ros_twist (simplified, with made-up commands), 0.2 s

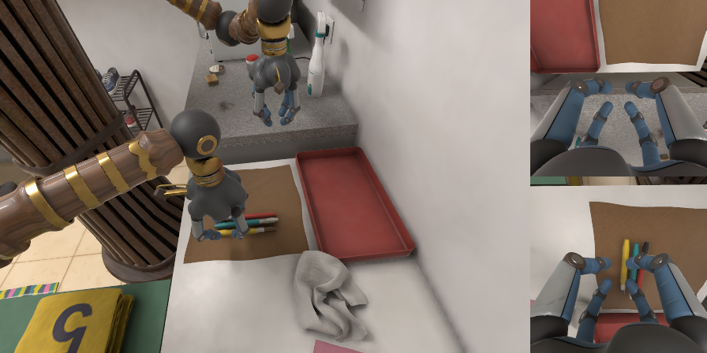R 608 -181 894, 1 0 -100, 35 94 1, 44, tips 0 -32 179, 32 0 179, 0 32 179, -32 0 179. L 637 138 1010, 0 0 -100, -36 -93 0, 39, tips 0 30 179, 29 0 179, 0 -29 178, -30 0 179. Base. Camera 834 -444 1419, -26 62 -74, 94 33 -5

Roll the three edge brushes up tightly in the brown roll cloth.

right_twist: {linear: {x: -0.081, y: -0.110, z: 0.012}, angular: {x: 0.00, y: 0.00, z: 0.00}}
right_gripper: {position: 0.044}
right_thumb: {thumb_x: 0.000, thumb_y: 0.000, thumb_z: 0.000}
right_index: {index_x: 0.000, index_y: 0.000, index_z: 0.000}
right_middle: {middle_x: 0.000, middle_y: 0.000, middle_z: 0.000}
right_ring: {ring_x: 0.000, ring_y: 0.000, ring_z: 0.000}
left_twist: {linear: {x: 0.000, y: 0.000, z: 0.000}, angular: {x: 0.00, y: 0.00, z: 0.00}}
left_gripper: {position: 0.039}
left_thumb: {thumb_x: 0.000, thumb_y: 0.000, thumb_z: 0.000}
left_index: {index_x: 0.000, index_y: 0.000, index_z: 0.000}
left_middle: {middle_x: 0.000, middle_y: 0.000, middle_z: 0.000}
left_ring: {ring_x: 0.000, ring_y: 0.000, ring_z: 0.000}
cmd_vel: {linear: {x: 0.000, y: 0.000}, angular: {z: 0.00}}
